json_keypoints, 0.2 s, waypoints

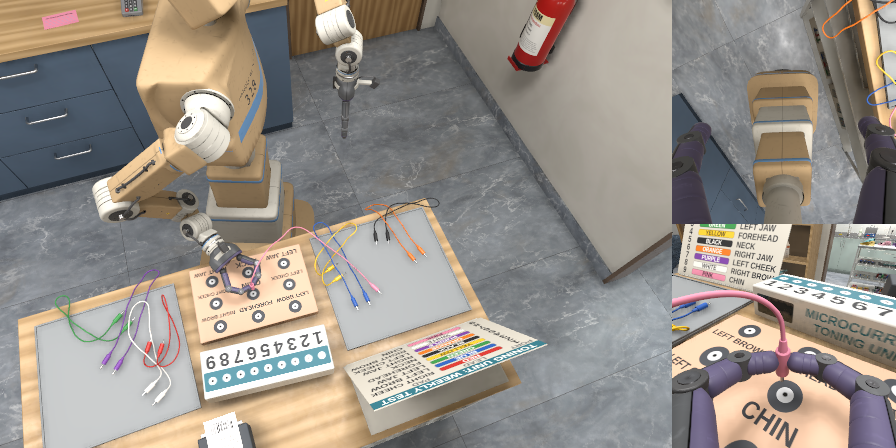R 105 -485 78, 71 -67 -23, -69 -73 1, 5, tips 0 -12 130, 0 10 131. L 346 -18 266, 0 0 -100, 0 -100 0, 126, tips 0 75 146, 0 -74 147. Base. Camera 293 -951 1310, 3 48 -88, 100 1 3
{"right": {"points": [20.6, -404.5, 105.5, 114.1, -475.4, 77.6, 96.7, -493.9, 77.8], "thumb": [0.0, -12.2, 130.1], "index": [0.0, 9.9, 130.8]}, "left": {"points": [346.3, -18.5, 386.0, 346.2, -91.4, 265.9, 346.3, 54.7, 266.0], "thumb": [0.0, 74.6, 146.0], "index": [0.0, -74.0, 146.6]}, "base": [0.0, 0.0, 0.000]}

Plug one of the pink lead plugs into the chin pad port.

{"right": {"points": [21.0, -406.3, 105.2, 112.7, -479.2, 77.2, 99.0, -493.7, 77.3], "thumb": [0.0, -6.4, 127.5], "index": [0.0, -1.1, 123.6]}, "left": {"points": [346.5, -18.5, 385.9, 346.4, -91.4, 265.9, 346.4, 54.7, 266.0]}, "base": [0.0, 0.1, 0.000]}
